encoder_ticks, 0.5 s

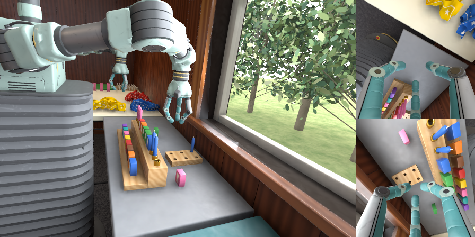R joints 108 36 -110 99 -106 93 87, 517 -190 196, 2 0 -100, -56 83 -1, 25, tips 0 -20 146, 18 10 147, -18 10 147. L joints 104 78 -97 122 -122 115 63, 365 398 202, 0 0 -100, 54 84 0, 49, tips 0 33 146, 28 -17 147, -28 -17 147. Torso joints 332. Base. Camera 230 -884 427, 37 88 -29, 93 -36 11
3277,2462,793,3171,844,3106,3037,25,0,-20,146,18,10,147,-18,10,147,3229,2940,948,3439,656,3361,2765,49,0,33,146,28,-17,147,-28,-17,147,332,0,0,2048

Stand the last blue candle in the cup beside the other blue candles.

3150,2281,800,2831,843,3051,2984,24,0,-20,146,18,10,147,-17,9,147,3230,2941,948,3441,656,3362,2766,50,0,33,146,28,-17,147,-28,-17,147,332,0,0,2048
